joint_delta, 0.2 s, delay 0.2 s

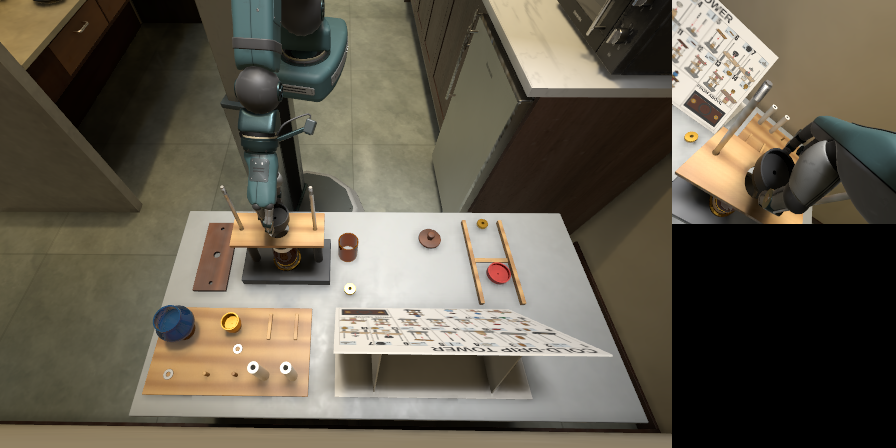R joints 84 18 127 -2 0, 128 -485 236, 0 0 -100, 11 -99 0, 36, tips 15 11 124, 15 80 125, 6 45 63. Torso joints 637. Base. Camera 336 -812 787, -12 52 -85, 97 22 -1

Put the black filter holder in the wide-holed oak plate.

R499507503490501485t501514499i501488499m500500500 B500500500
